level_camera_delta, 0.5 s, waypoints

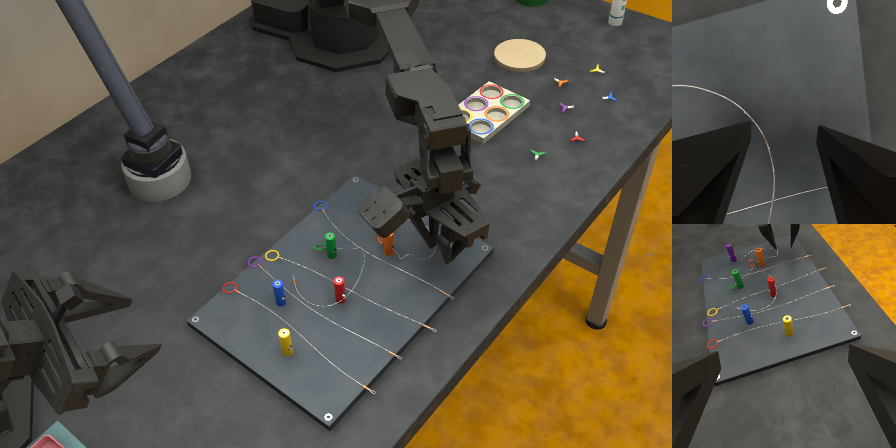R -247 626 465, 65 58 49, 57 6 -82, 66. L 85 799 704, -1 100 -3, 53 -2 -85, 34. Camera 819, -5 72 69, 100 7 0

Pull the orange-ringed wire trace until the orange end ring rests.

R500500500500500500500 L493445502497514498525
